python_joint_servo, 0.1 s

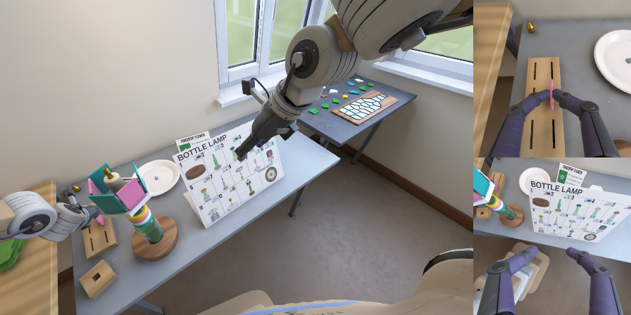R joints 136 33 -106 130 -65 10 -105, 380 -166 390, 38 17 -91, 42 -91 0, 46, tips 0 -31 146, 0 31 147. L joints 83 29 -126 78 -34 -34 -117, 559 327 85, 59 17 -79, 28 -96 0, 0, tips 0 7 145, 0 -9 145. Torso joints 506. Base. Head -20 45. Camera 98 -27 678, 66 -24 -71, -34 -94 0
right.servo_j([2.370, 0.577, -1.847, 2.266, -1.140, 0.182, -1.836])
right.gripper.move(0.046)
right.move_thumb(0.000, -0.031, 0.146)
right.move_index(0.000, 0.031, 0.147)
left.servo_j([1.454, 0.505, -2.194, 1.360, -0.587, -0.595, -2.039])
left.gripper.move(0.000)
left.move_thumb(0.000, 0.007, 0.145)
left.move_index(0.000, -0.009, 0.145)
torso.move(0.506)
base.move(0.000, 0.000, 0.000)
head.move(-0.348, 0.784)

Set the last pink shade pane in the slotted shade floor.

right.move_index(0.000, 0.032, 0.146)
left.servo_j([1.507, 0.537, -2.175, 1.435, -0.650, -0.608, -2.013])
left.move_thumb(0.000, -0.002, 0.141)
left.move_index(0.000, 0.004, 0.139)
head.move(-0.345, 0.784)
